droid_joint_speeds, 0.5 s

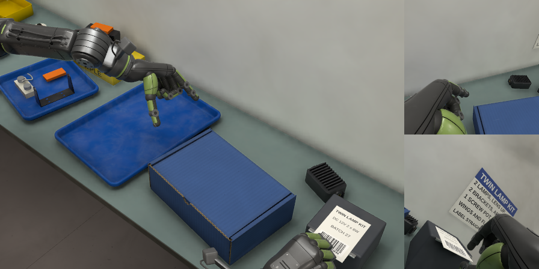R joints 32 38 -43 101 -26 -35 73, 634 -184 92, 77 10 -63, 62 7 78, 11, tips 15 28 125, 15 63 125, 6 43 74, -10 40 66, -21 39 59. L joints 78 68 -75 116 60 -51 88, 533 222 173, 21 -57 -79, -94 -34 -1, 72, tips 16 12 123, 15 -106 124, 6 -43 74, -10 -40 66, -22 -39 60. Torso joints 357. Base. Camera 185 -591 913, 33 65 -68, 89 -45 1

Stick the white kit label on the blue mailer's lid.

[-0.15, -0.34, 0.27, -0.33, -0.75, 0.35, 0.35, 0.92, -0.001, 0.001, 0.001, -0.002, 0.006, 0.002, 0.000, 0.001, 0.001, 0.000, 0.000, -0.001, -0.002, 0.000, 0.002, 0.00, 0.00, 0.00, 0.00, 0.00, 0.00, 0.00, 0.26, 0.000, 0.000, 0.000, 0.000, 0.000, 0.000, 0.000, 0.000, 0.000, 0.000, 0.000, 0.000, 0.000, 0.000, 0.000, 0.001, 0.000, 0.000, 0.000]
